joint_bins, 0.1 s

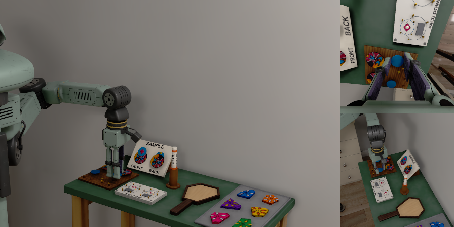R joints -37 99 75 128 73 96 -13, 547 -172 47, 0 0 -100, -98 -19 0, 32. Torso joints 619. Camera -756 -1289 757, 78 55 -29, 58 -81 3

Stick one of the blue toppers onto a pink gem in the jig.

138 130 129 124 128 126 127 64 128
